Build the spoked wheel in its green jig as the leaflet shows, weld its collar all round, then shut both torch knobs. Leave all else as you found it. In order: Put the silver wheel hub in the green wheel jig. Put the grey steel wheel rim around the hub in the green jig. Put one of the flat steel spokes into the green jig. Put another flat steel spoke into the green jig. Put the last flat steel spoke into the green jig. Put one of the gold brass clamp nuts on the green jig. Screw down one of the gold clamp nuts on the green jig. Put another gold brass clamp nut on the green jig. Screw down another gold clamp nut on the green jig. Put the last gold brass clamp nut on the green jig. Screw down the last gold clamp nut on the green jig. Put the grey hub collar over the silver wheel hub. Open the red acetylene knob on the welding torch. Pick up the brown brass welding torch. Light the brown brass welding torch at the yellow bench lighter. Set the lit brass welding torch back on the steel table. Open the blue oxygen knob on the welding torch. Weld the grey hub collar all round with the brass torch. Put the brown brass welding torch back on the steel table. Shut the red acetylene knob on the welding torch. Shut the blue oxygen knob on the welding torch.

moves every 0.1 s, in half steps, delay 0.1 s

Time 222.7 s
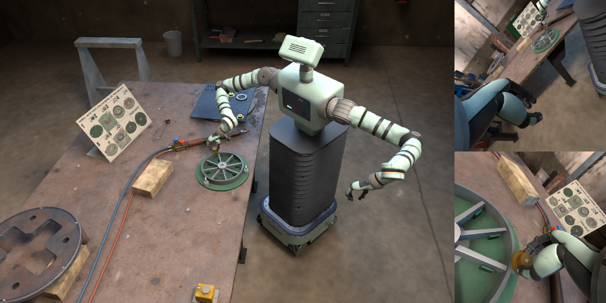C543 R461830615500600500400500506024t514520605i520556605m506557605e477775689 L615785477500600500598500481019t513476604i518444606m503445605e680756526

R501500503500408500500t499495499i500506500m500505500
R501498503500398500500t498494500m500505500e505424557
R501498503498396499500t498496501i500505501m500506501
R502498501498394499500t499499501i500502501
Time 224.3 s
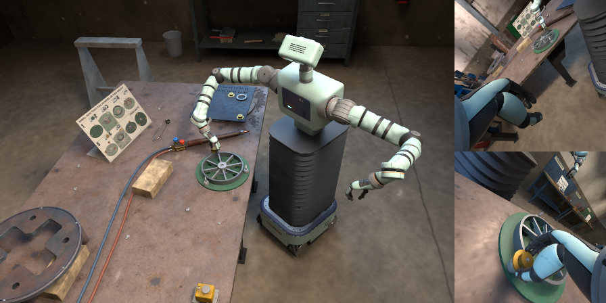C543 R462831615500600500581500441036t513515605i519563605m505563605e470759684 L615785477500600500598499481019t513476604i518444606m503445605e680755526

R502498501502398501500
R501498503503398502500e485504419
R501498503503398502500
R501496503502398504500t499501500
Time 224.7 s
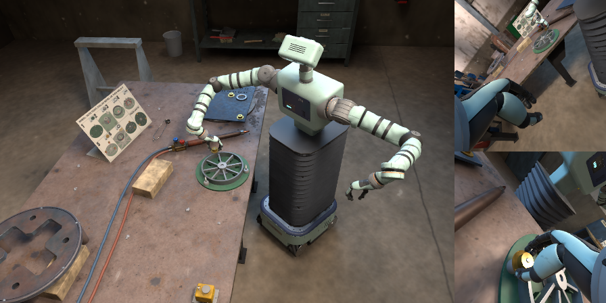C543 R462831615501600499597499526036t513515605i520563606m505563605e467761668 L615785477500600500598499481019t513476604i518444606m503445605e680756526

R501496503501398503500
R501498503502398501500e498494453
R499498502502398504500
R498498503502396504500
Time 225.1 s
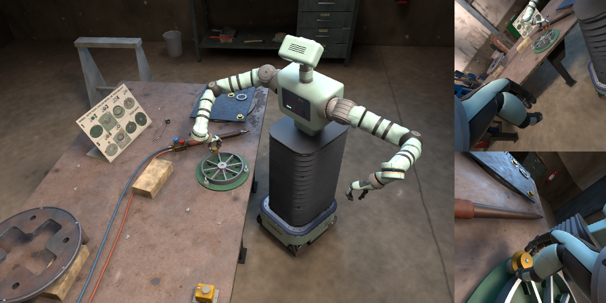C543 R462831615501600499558500581035t512516605i520563606m505563605e467761660 L615785477500600500598500481019t513476604i518444606m503445605e680755526

R499498502501398503500
R499498502499398502500
R498498503499398502500
R499498504501398503500
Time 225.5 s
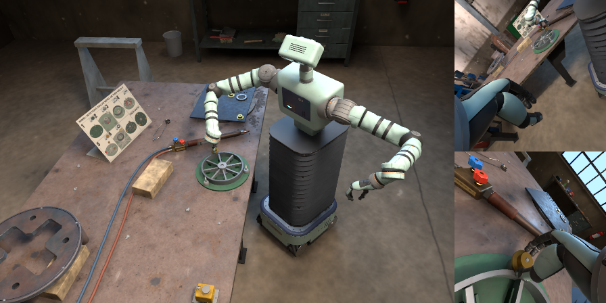C543 R462831616501600500483501598035t512516605i520563606m505563605e468764662 L615785477500600500598500481019t513476604i518444606m503445605e680755526

R501498503501404503500t500503500i500496500m500498500
R501498503499432502500t500509500i500493500m500492500
R501498503499466502500t500511500m500489500
R499500502499488502500t500501500i500493500m500495500
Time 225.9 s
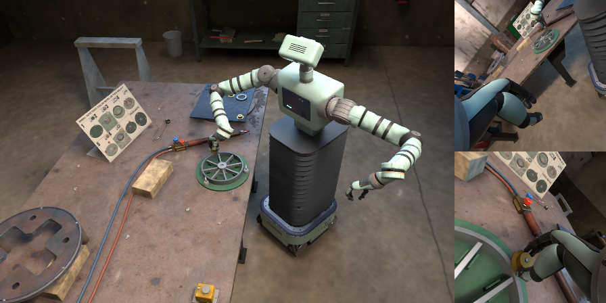C543 R462830616500600500429500571027t513519605i520559606m505559605e470771671 L615785477500600500598500481019t513476604i518444606m503445605e680755526

R499500502500498500500i500499499m500495500
R501500503500500500500t501513496i499494498m500496498
Rt503526491i498489496m500491495
R501498503500502500500t504536485i497484495m499486493
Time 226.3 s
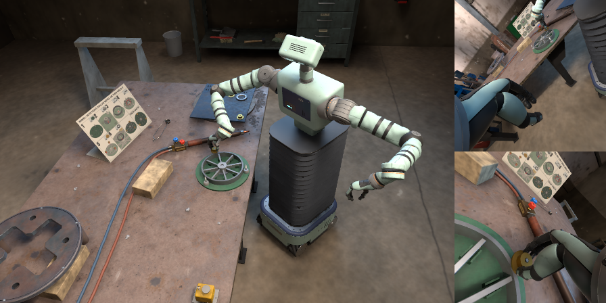C543 R462830615500600500427500568021t513521605i520554605m505555605e471772671 L615785477500600500598500481019t513476604i518444606m503445605e680755526

R499498504500516500500
R499500504500532500500
R499500504500560500500t503533486
R501500506500590500500t503531487
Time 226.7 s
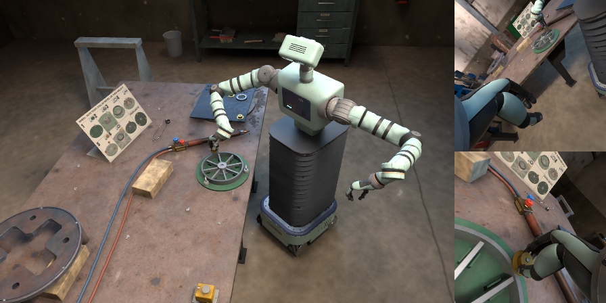C543 R462830615500600500440500580019t513522604i520554605m504554605e469767666 L615785477500600500598500481019t513476604i518444606m503445605e680755526

R501500506500602500500t503530488i498486495m501488495
R502500504500604500500t502528489i499487495m501489495
R502500504500604500500t502527490i499488496
R502500504500602500500t502526491i498489496m499490496
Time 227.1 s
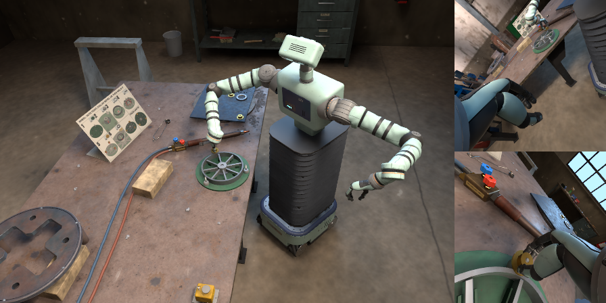C543 R462831615499600500513500599020t513522604i520554605m506554605e467760658 L615785477500600500598500481019t513476604i518444606m503445605e680755526

R501500503500602500500t502525491i498490497m499490496
R501500503498602499500
R502500504498602499500t503524492i498490497
R501500503500604500500
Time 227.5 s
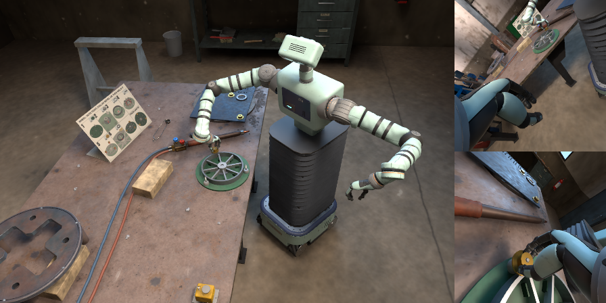C543 R462831615500600500585500553020t512522604i521553605m505555605e466759663 L615785477500600500598500481019t513476604i518444606m503445605e680755526

R502500501500604500500
R502498501498602499500
R501498503498602499500
R499500502498602499500
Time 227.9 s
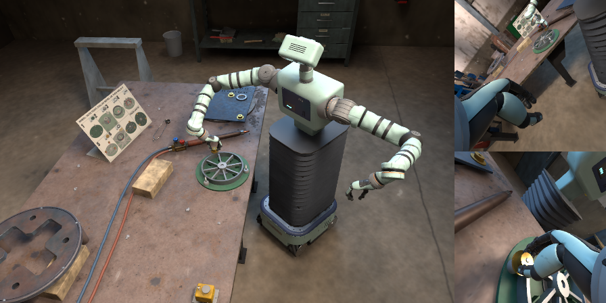C543 R462831615500600501599500487020t512522604i520554605m505555605e468758677 L615785477500600500598500481019t513476604i518444606m503445605e680755526

R499500502499604502500
R499500502499602502500e519474571
R499500502498602499500t503525491i498489496m500489495
R496500502498600499500
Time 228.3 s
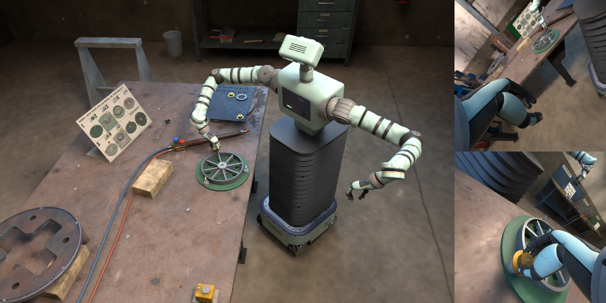C543 R462831615500600501561501421020t512522604i520554605m505555605e472753692 L615785478500600500598500481019t513476604i518444606m503445605e680756526

R498500503499586502500
R498500503499568502500t503526490i498488496m499488495
R498500503499558502500t503527490i498487496m499487495
R499500504500556500500t503528489i498486495
